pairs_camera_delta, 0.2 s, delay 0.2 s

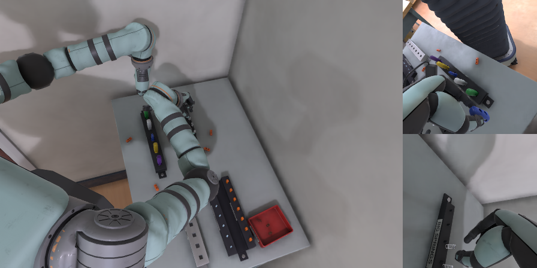R -43 -76 996, 32 61 72, 34 -79 52, 8, tips 13 25 104, 13 54 105, 6 37 62. L -201 -154 956, -15 12 98, -12 -99 10, 5, tips 12 -27 105, 13 -51 105, 5 -38 53. Base. Camera 865, 9 -52 -85

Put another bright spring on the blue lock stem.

R: position x=+1 y=+2 z=+3 rotation rx=+0.0 ry=+0.1 rz=+0.1 grip=+1 thumb thumb_x=+0 thumb_y=+1 thumb_z=+0 index index_x=+0 index_y=+0 index_z=+0 middle middle_x=+0 middle_y=+0 middle_z=+0 | L: position x=+0 y=+0 z=+0 grip=-5 thumb thumb_x=+0 thumb_y=-7 thumb_z=-2 index index_x=+1 index_y=+7 index_z=-2 middle middle_x=+0 middle_y=+0 middle_z=+0 | base forward=+0 left=+0 turn_left=+0.0
